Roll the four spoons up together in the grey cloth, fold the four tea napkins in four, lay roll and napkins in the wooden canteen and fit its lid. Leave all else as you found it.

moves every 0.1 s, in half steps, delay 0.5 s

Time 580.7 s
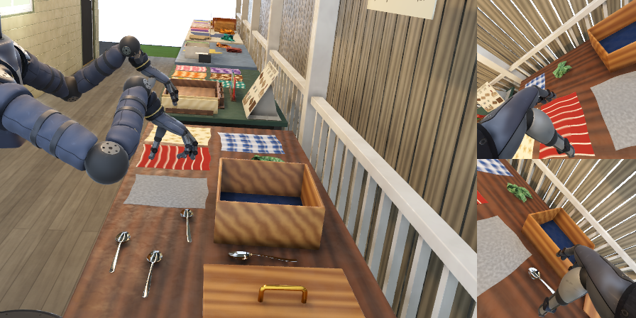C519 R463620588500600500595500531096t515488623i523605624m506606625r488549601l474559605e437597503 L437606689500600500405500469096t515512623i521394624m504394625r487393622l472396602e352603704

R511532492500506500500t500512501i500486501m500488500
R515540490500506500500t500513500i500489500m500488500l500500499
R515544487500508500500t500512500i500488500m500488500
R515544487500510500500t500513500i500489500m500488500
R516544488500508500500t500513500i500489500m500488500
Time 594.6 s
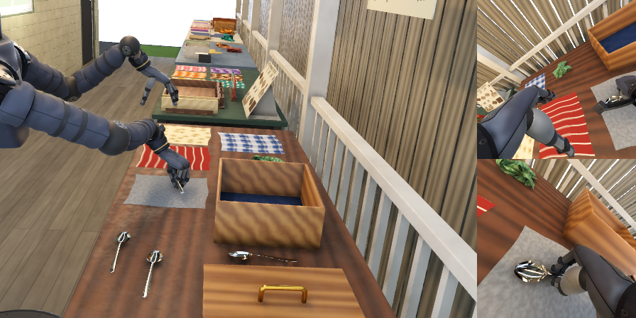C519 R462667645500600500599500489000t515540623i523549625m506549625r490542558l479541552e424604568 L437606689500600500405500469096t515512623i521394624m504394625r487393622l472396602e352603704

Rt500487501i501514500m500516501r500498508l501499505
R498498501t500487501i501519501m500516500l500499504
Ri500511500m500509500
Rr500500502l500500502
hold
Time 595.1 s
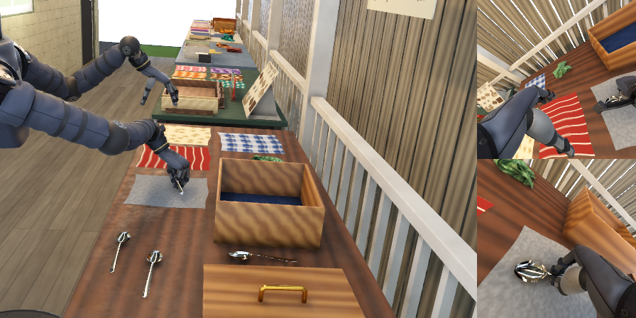C519 R462667645500600500599500487000t515540623i523550625m507550625r490542557l478541552e424604569 L437606689500600500405500469096t515512623i521394624m504394625r487393622l472396602e352603704

Rr500500501
Rl500500501
R500498500
R499484498
R499468498
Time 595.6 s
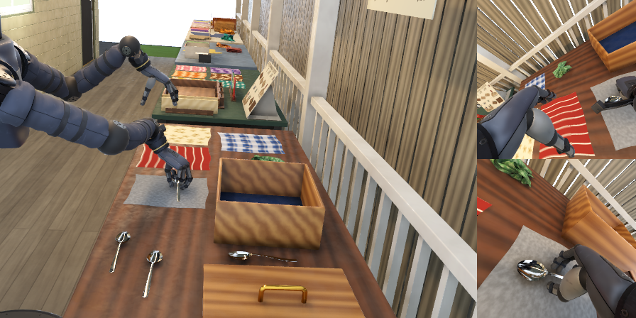C519 R462667645500600500599500485025t515527624i524568626m507567625r490540565l478540557e423604570 L437606689500600500405500469096t515512623i521394624m504394625r487393622l472396602e352603704

R501454494500498500500l501499501e522478486
R501444487500496500500
R500446466500496500500
R500456441500496500500e545480433
R501474418500496500500e549478413
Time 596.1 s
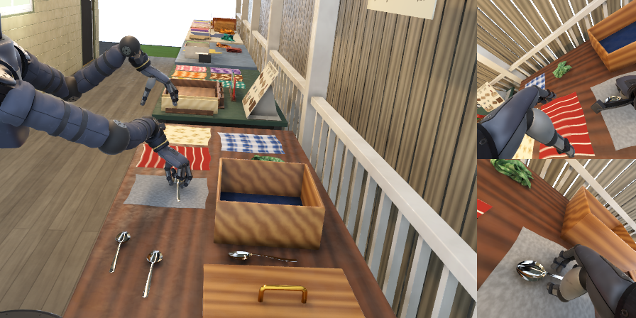C519 R461665645500600500599500485026t515526624i524568626m507567625r490541566l478540558e424604569 L437606689500600500405500469096t515512623i521394624m504394625r487393622l472396602e352603704

R500490404500496500500e540490405
R499500400498496501500e529500400
R499502400e522500400
R499502400498498501500
R499502400498496501500
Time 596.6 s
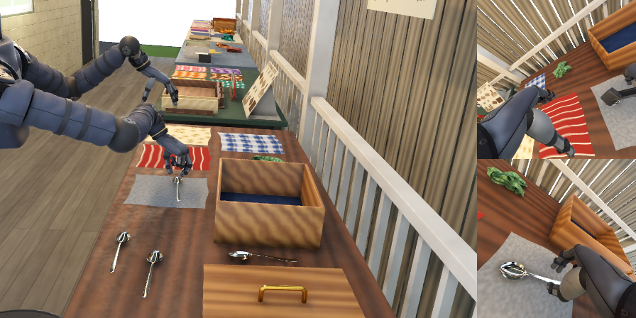C519 R461651636501600501599499489026t515526624i524568626m507567625r490540566l479539559e433598559 L437606689500600500405500469096t515512623i521394624m504394625r487393622l472396602e352603704

R501502401
R501500401501496502500e495490397
R501500401
R501500401498496501500
R501500401
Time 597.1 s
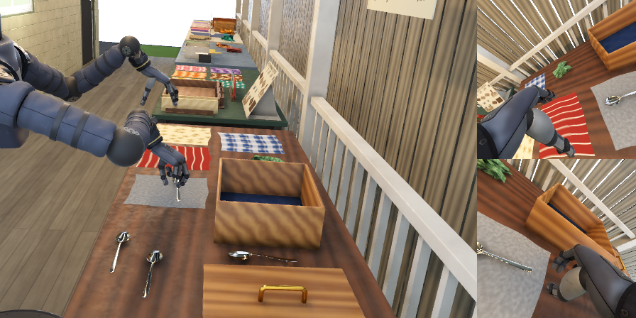C519 R461650608501600500600499492026t515526624i524568626m507567625r490540566l479539559e441597532 L437606689500600500405500469096t515512623i521394624m504394625r487393622l472396602e352603704

R501500401500496500500
R501500401
R499500400500498500500
R499500400500496500500
R501500401500496500500
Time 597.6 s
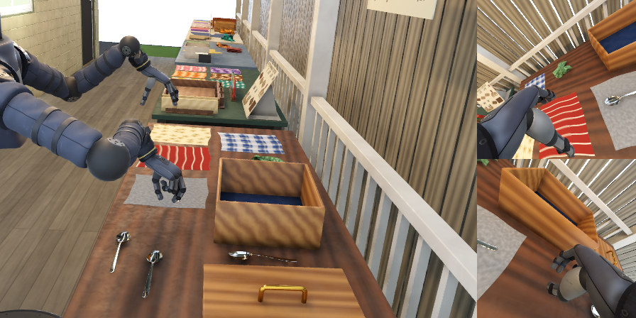C519 R461650580500600500600500496026t515526624i524568626m507567625r490540566l479539559e438595503 L437606689500600500405500469096t515512623i521394624m504394625r487393622l472396602e352603704

R501500401498496501500
R501500401
R500502404500498500500
R500508407500496500500
R501518418
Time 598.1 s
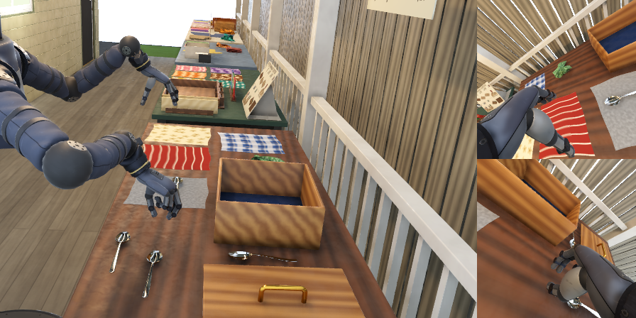C519 R461650552501600501600499499026t515526624i524568626m507567625r490540566l479539559e425589475 L437606689500600500405500469096t515512623i521394624m504394625r487393622l472396602e352603704

R499528434
R500536456
R500542473
R500544480500500500500
R500540486
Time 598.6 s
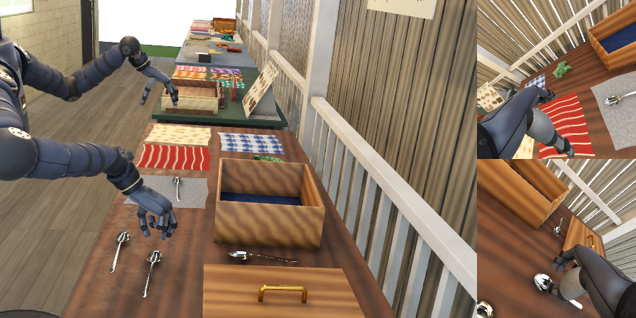C519 R461652525500600500600500502026t515526624i524568626m507567625r490540566l479539559e406578456 L437606689500600500405500469096t515512623i521394624m504394625r487393622l472396602e352603704

R499532491
R501522494
R499512498
hold
hold
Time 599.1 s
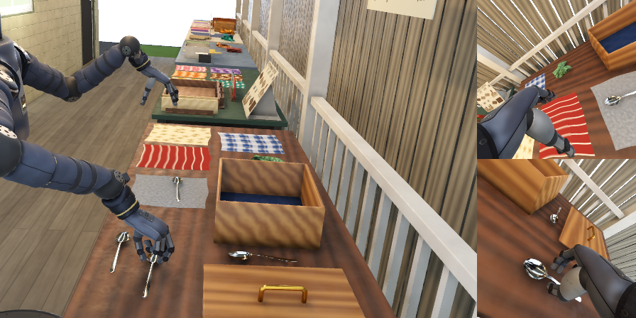C519 R461663515500600500600500503026t515526624i524568626m507567625r490540566l479539559e400576452 L437606689500600500405500469096t515512623i521394624m504394625r487393622l472396602e352603704

hold
R502500499t500505500i500494500m500495500
R504498499500498500500
R503498500t500505500i500493500m500495500
Rt500504500i500493500m500495500
Rt500504500i500493500m500495500
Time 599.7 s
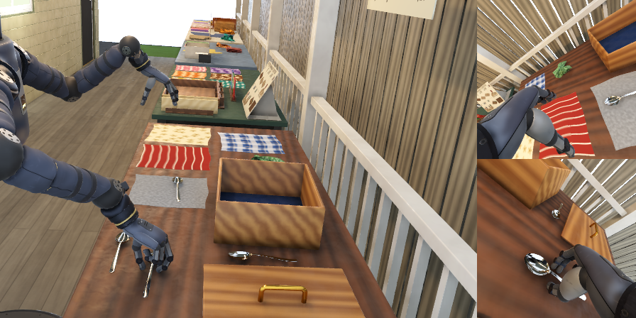C519 R461667514500600500600500503026t515526624i524568626m507567625r490540566l479539559e401578453 L437606689500600500405500469096t515512623i521394624m504394625r487393622l472396602e352603704

Rt500504500i500493499m500495500
Rt500504500i500493499m500495500
Rt500504500m500495500
Rt500505500m500495500
Rt500502499i499499499m499499499
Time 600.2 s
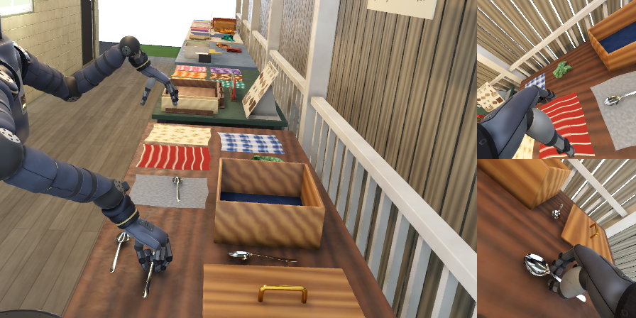C519 R461667514500600500600500503012t515532624i524559626m507560625r490540566l479539559e401578453 L437606689500600500405500469096t515512623i521394624m504394625r487393622l472396602e352603704

Rt500506498i498498499m499498498r500500499l500500499
Rt501510496i498496498m499497497r500500497l501500497
Rt501509497
Ri499495499m500497499r500500497
Ri499496499r500500497l501500498
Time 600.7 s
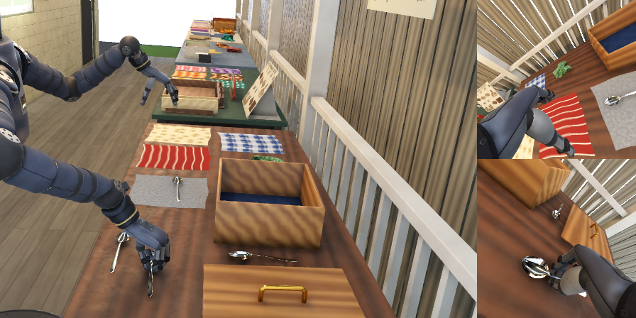C519 R461667514500600500600500503001t515537625i525552625m507554626r490540566l479539559e401578453 L437606689500600500405500469096t515512623i521394624m504394625r487393622l472396602e352603704

R500494500l500500498
R500488503t501505498r500500497l500500498
R500482503t501506498r500500497l500500498
R500478503l500501498
R500474503t500502499i500498499m500500501r500501497l500501498
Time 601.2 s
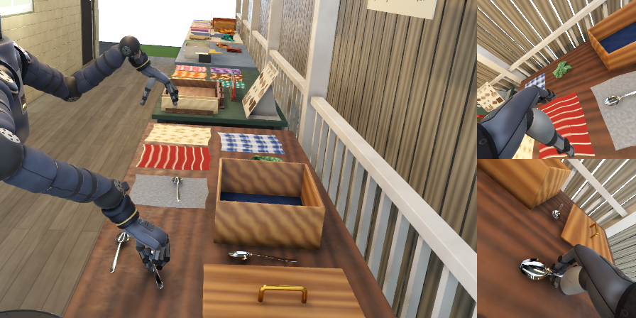C519 R461667514500600500600500503000t515542623i523551625m506551623r490540563l479539556e401578453 L437606689500600500405500469096t515512623i521394624m504394625r487393622l472396602e352603704

R500472503t500500501i500499500m500501501r500501499l500501499
R499472506r500502500l500501500
R499470513500502500500l500500501
R501472522t501502499i500497499m500499499r500501502l500500502
R499474533m500499500
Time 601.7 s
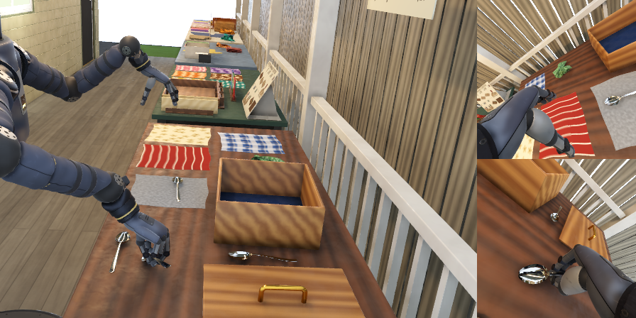C519 R461662515500600500600500503000t515542623i523550625m506551624r490540559l479540553e400577452 L437606689500600500405500469096t515512623i521394624m504394625r487393622l472396602e352603704

R501482546e532508517
R501490556m500499500
R501494563500502500500
R500498569
R499500574
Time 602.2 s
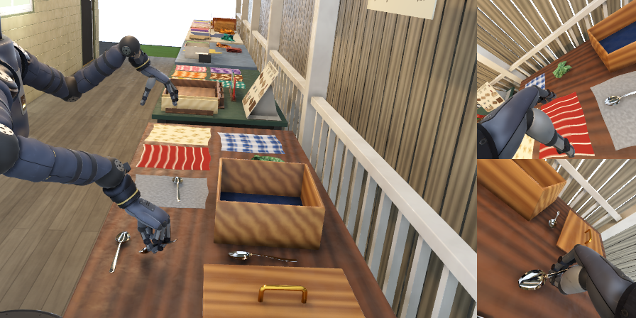C519 R461655518500600500600500502000t515541624i524551625m506551624r490542559l478540554e400575452 L437606689500600500405500469096t515512623i521394624m504394625r487393622l472396602e352603704

R500500576500502500500
R502500578
R500500579500502500500
R499500577
R500498576
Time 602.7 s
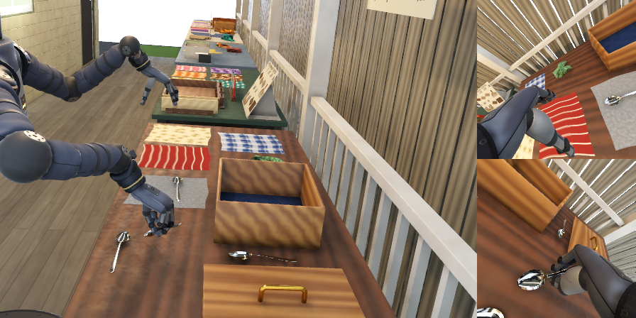C519 R462652536500600500600500502000t515540623i524550625m506551625r490542560l478541554e411580459 L437606689500600500405500469096t515512623i521394624m504394625r487393622l472396602e352603704

R500498576500502500500e543518570
R500500576
R500500576
R502500578
R502498578502502499500
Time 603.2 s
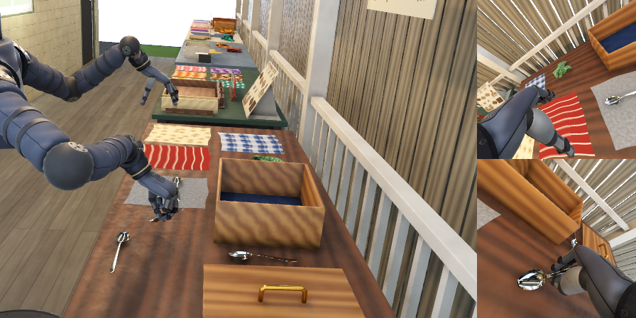C519 R462653557500600500600500500000t515540623i524550625m506551625r490542560l478541554e425590476 L437606689500600500405500469096t515512623i521394624m504394625r487393622l472396602e352603704

R499498577e522512578
R499500577500502500500e518508580
R500500576e513508579
R500498576500502500500e509508577
R500498576e506506577
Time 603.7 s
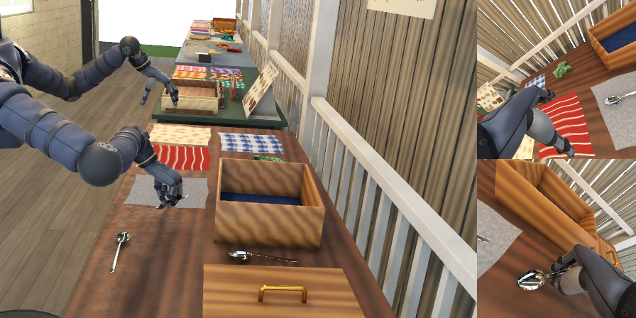C519 R462653579500600500600500499000t515540623i524550625m506551625r490542560l478541554e435596496 L437606689500600500405500469096t515512623i521394624m504394625r487393622l472396602e352603704

R500498576e502504578
R500500576502502499500e498502576
R500500576t500503500
R499500574
R498500570500502500500
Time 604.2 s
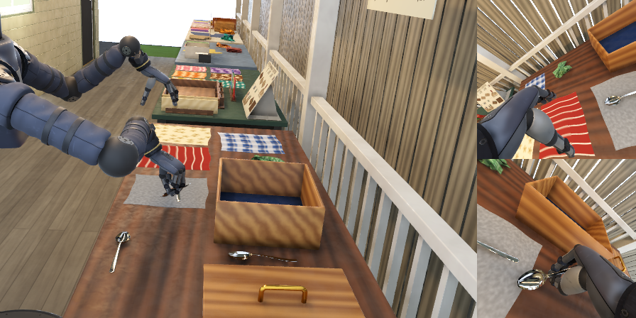C519 R462652600500600500600500497000t515540623i524550625m506551625r490542560l478541554e440599518 L437606689500600500405500469096t515512623i521394624m504394625r487393622l472396602e352603704

R499502564t501504498i499497499m500499499
R500504559500502497500t501505498m500498499r499500499l501500499
R501504553500502497500t501504498
R501504546500502500500t501502499m500499500
R500504542i499498499e484492546
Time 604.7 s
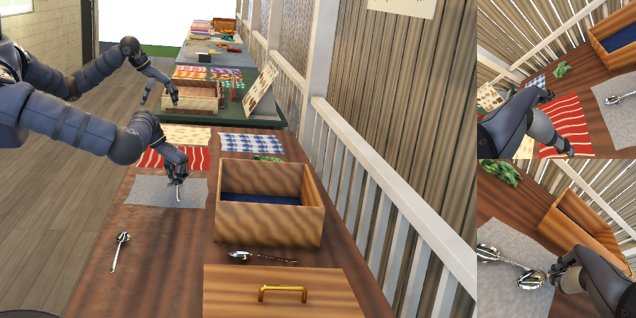C519 R462653622500600500600500495000t515541624i524550625m506551625r490542560l478541554e439599539 L437606689500600500405500469096t515512623i521394624m504394625r487393622l472396602e352603704

R500504534502502499500l500500501e486492539
R501504529502504499500r500500501
R501502522
R499502516t500502500
R499500508
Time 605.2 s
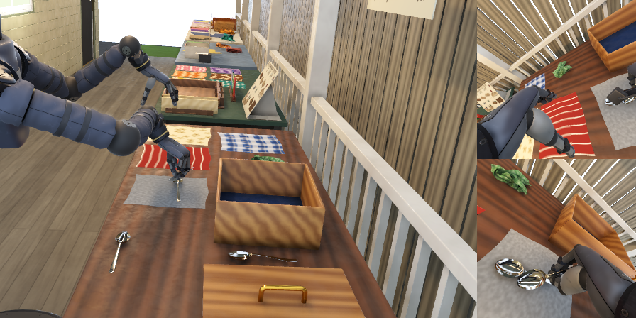C519 R463654637500600500600500493000t515541623i524550625m506551624r490542559l479540553e433599556 L437606689500600500405500469096t515512623i521394624m504394625r487393622l472396602e352603704

R500500503
hold
hold
hold
R500500500500502500500
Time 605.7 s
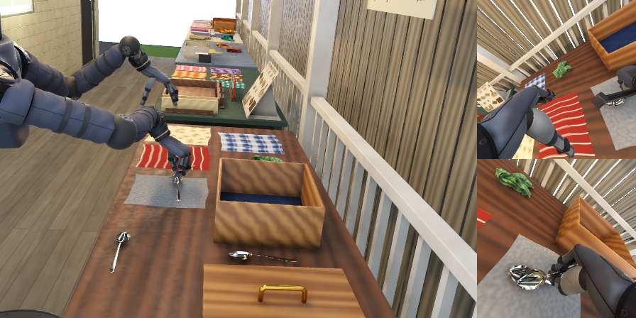C519 R463655643500600500600500491000t515541623i523550625m506551624r490542560l478540554e430598565 L437606689500600500405500469096t515512623i521394624m504394625r487393622l472396602e352603704

R501500502500504500500
hold
R500500500500502500500
R500500500
R501500502500502500500
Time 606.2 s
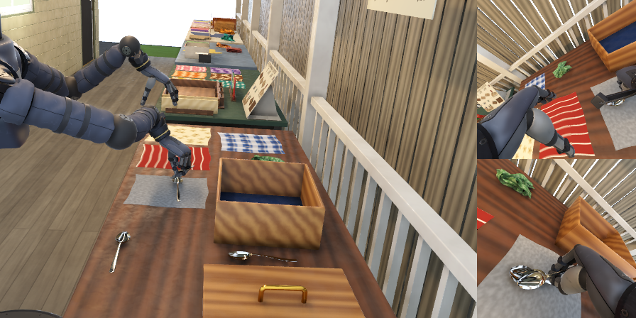C519 R463655644500600500600500491000t515541624i523550625m506551625r490542560l478540554e430598565 L437606689500600500405500469096t515512623i521394624m504394625r487393622l472396602e352603704

R501498502500504500500
hold
R500500500500502500500
R500500500
R500500500500502500500
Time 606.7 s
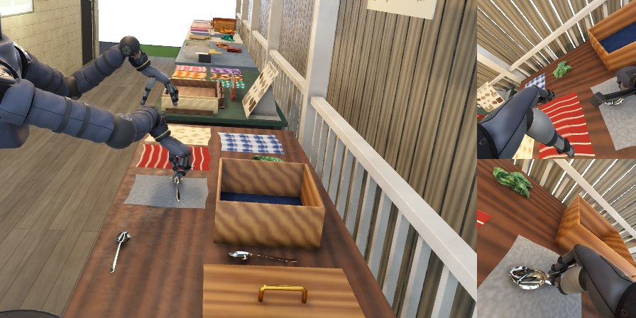C519 R463655644500600500599500489000t515541624i523550625m506551625r490542560l478540554e429598566 L437606689500600500405500469096t515512623i521394624m504394625r487393622l472396602e352603704

R501500502
R501500502500504500500
hold
R500500500500502500500
R500500500500502500500
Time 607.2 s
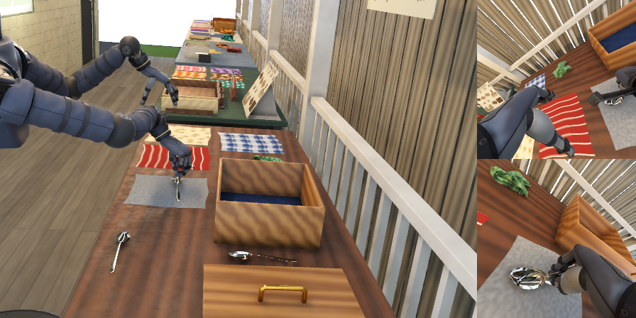C519 R463655644500600500599500487000t515541624i523550625m506551625r490542560l478540554e428598567 L437606689500600500405500469096t515512623i521394624m504394625r487393622l472396602e352603704

hold
R501500502500502500500
hold
R500500500500502500500
R500500500500504500500
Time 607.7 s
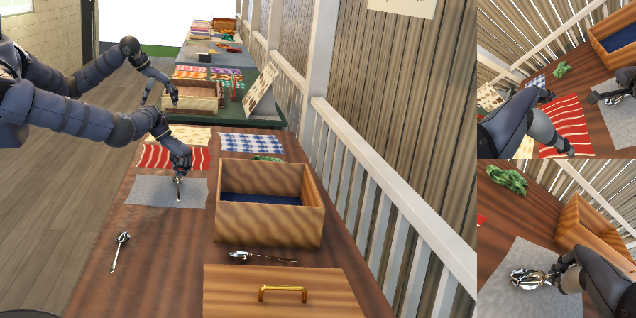C519 R463655645500600500599500484000t515541624i523550625m506551625r490542560l478540554e428598568 L437606689500600500405500469096t515512623i521394624m504394625r487393622l472396602e352603704

hold
R501500502500502500500
hold
R500498500500502500500
R500498500
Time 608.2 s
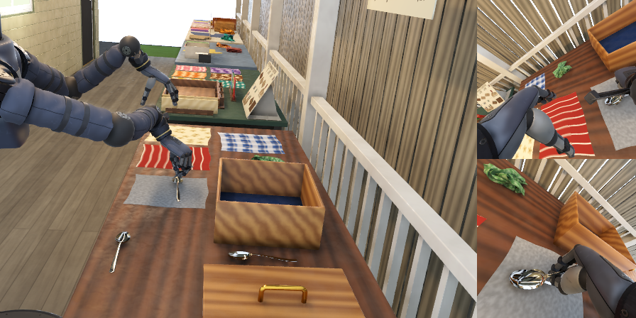C519 R464656645500600500598500482000t515541624i523550625m506551625r490542560l478540554e427598569 L437606689500600500405500469096t515512623i521394624m504394625r487393622l472396602e352603704

R500500503502502499500
R500500503502504499500
hold
R500500500500502500500
R503500500
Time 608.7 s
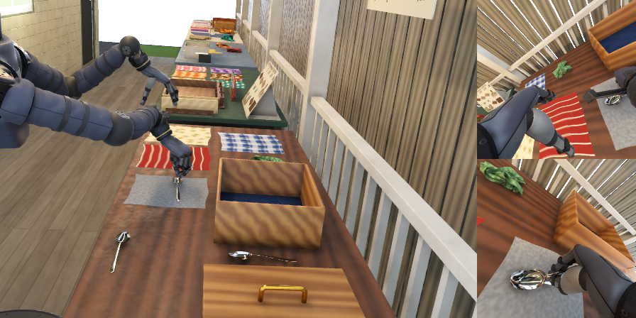C519 R464656645500600500598500480000t515541624i523550625m506551625r490542560l478540554e426598570 L437606689500600500405500469096t515512623i521394624m504394625r487393622l472396602e352603704

R503500500500502500500
R500500500500502500500
R500500500500502500500
R500500500500504500500
hold
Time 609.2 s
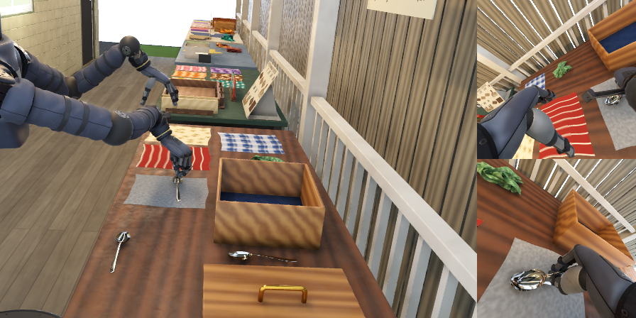C519 R464656646500600500597500478000t515541624i523550625m506551625r490542560l478540554e426598571 L437606689500600500405500469096t515512623i521394624m504394625r487393622l472396602e352603704

hold
R500500500
hold
R500502503500502500500
hold
